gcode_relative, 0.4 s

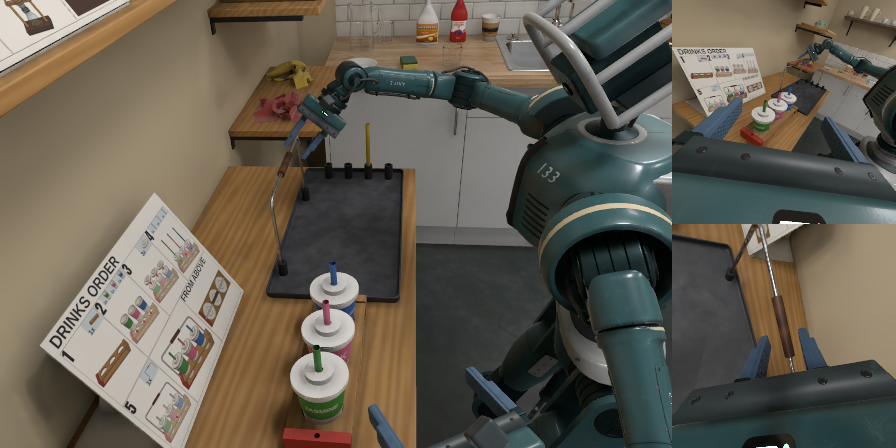R 635 -262 243, 58 38 -72, 76 7 65, 40. L 279 477 329, 55 -82 -16, -83 -56 0, 110. Base. Camera 274 867 827, 20 -80 -57, -98 -20 -5

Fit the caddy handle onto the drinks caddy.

T1 G91 G1 X6.7 Y4.4 Z-9.4
